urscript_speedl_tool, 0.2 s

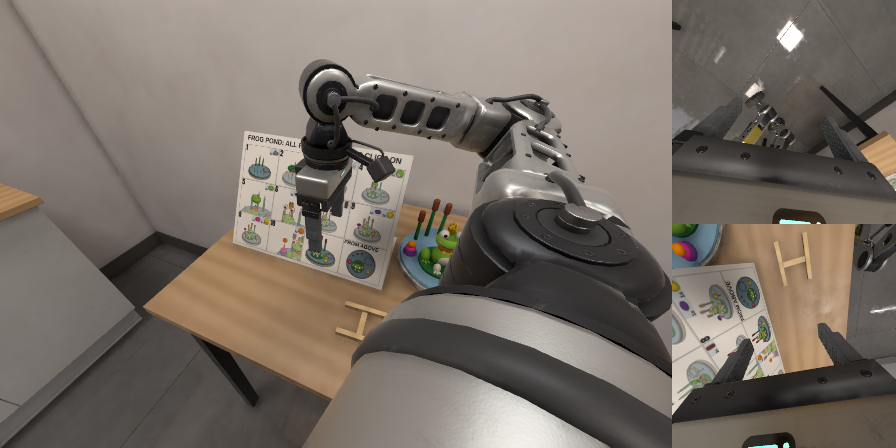R -16 267 320, -2 100 0, -34 -1 -94, 90. L -458 278 -129, 0 100 0, -13 0 99, 110. Base. Head -53 39. Camera 466, 0 63 77, 100 0 0

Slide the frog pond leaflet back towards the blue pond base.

speedl(in_tool([0.014, 0.025, 0.025, 0.05, 0.07, -0.02]), a=5) # right
rq_move(46) # right
speedl(in_tool([0.000, 0.000, 0.000, 0.00, 0.00, 0.00]), a=5) # left
rq_move(0) # left
set_base([0.000, 0.000, 0.00])
set_head([0.00, 0.00])
